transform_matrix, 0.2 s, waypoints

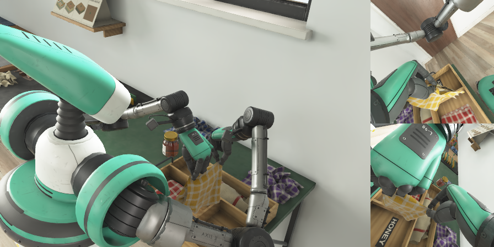R 445 -144 249, 1 0 -100, 6 100 0, 0, tips 15 37 124, 17 51 125, 7 45 63, -10 43 56, -22 42 51. L 328 -144 251, -1 0 -100, 0 100 0, 0, tips 7 -41 123, 17 -50 125, 7 -45 63, -10 -43 56, -22 -41 51. Base. Camera -248 -639 888, 62 58 -52, 70 -71 5
right matrix: -0.998 0.058 0.006 0.445 0.058 0.998 0.000 -0.144 -0.006 0.000 -1.000 0.249; gripper: 0.000; thumb: 0.015 0.037 0.124; index: 0.017 0.051 0.125; middle: 0.007 0.045 0.063; ring: -0.010 0.043 0.056; little: -0.022 0.042 0.051
left matrix: -1.000 0.004 -0.007 0.328 0.004 1.000 0.000 -0.144 0.007 0.000 -1.000 0.251; gripper: 0.000; thumb: 0.007 -0.041 0.123; index: 0.017 -0.050 0.125; middle: 0.007 -0.045 0.063; ring: -0.010 -0.043 0.056; little: -0.022 -0.041 0.051
base: 0.000 0.000 0.000

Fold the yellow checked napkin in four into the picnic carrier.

right matrix: -0.998 0.057 0.004 0.445 0.057 0.998 -0.004 -0.168 -0.004 -0.003 -1.000 0.231; thumb: 0.017 0.055 0.118; index: 0.020 0.035 0.118; middle: 0.006 0.045 0.063; ring: -0.010 0.042 0.056; little: -0.021 0.042 0.051
left matrix: -1.000 0.003 -0.006 0.328 0.003 1.000 -0.005 -0.168 0.006 -0.005 -1.000 0.232; thumb: 0.017 -0.056 0.118; index: 0.020 -0.035 0.118; little: -0.021 -0.041 0.051
